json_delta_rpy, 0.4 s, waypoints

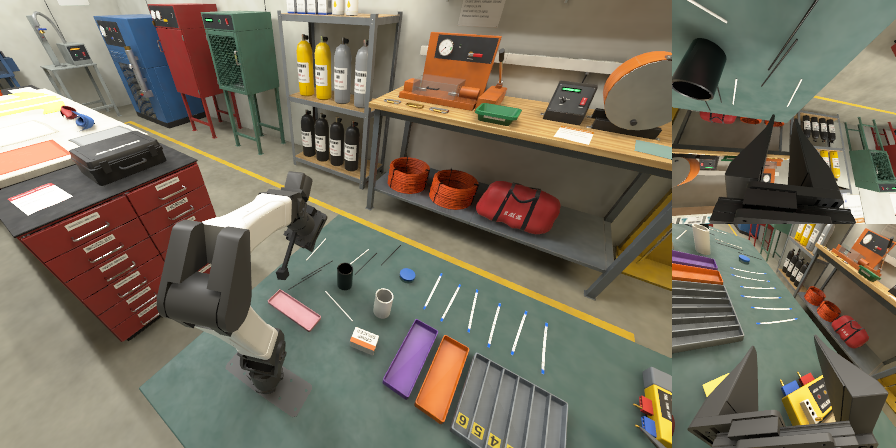R 311 -364 114, 66 69 -30, 71 -43 56, 75. L 357 386 107, 58 8 -81, -2 100 8, 24. Camera -86 42 656, 67 38 -64, 49 -87 0

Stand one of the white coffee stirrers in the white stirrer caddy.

{"left": {"position": {"x": 41.9, "y": 28.6, "z": -23.9}, "rotation": {"roll": -3.9, "pitch": 12.3, "yaw": -2.3}}}
